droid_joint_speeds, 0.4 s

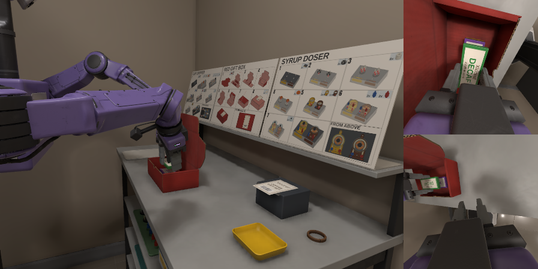R joints 96 74 88 113 -52 -79 53, 502 -243 1011, 21 43 -88, 15 -90 -41, 28. L joints 126 -12 28 72 0 -67 -31, 550 2 944, -1 0 -100, -100 -6 1, 47. Torso joints 752. Base. Camera 313 -921 1225, 37 91 -18, 93 -38 2

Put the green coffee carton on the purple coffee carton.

[0.00, 0.01, 0.00, 0.00, 0.00, 0.00, -0.01, 0.70, -0.08, -0.03, -0.03, -0.02, -0.03, 0.07, -0.01, 0.59, 0.000, 0.000, 0.000, 0.000]
